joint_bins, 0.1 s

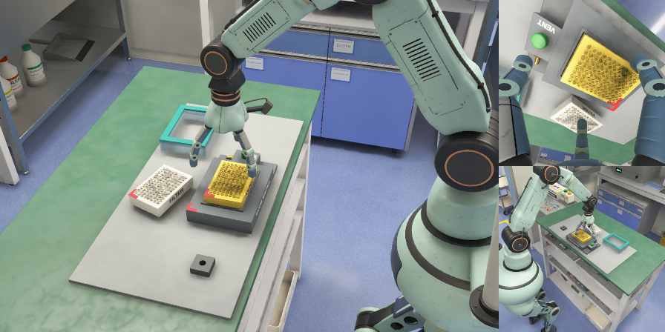R joints 7 21 106 3 45 -99, 458 -56 109, 1 1 -100, 1 100 1, 138, tips 0 -78 148, 67 38 147, -66 39 148. Torso joints 274. Base. Camera 137 881 901, 21 -74 -64, -96 -27 -1

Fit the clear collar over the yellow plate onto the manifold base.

134 136 113 129 135 121 255 128 128 128 128 128 128 128 128 128 128 128 128 128
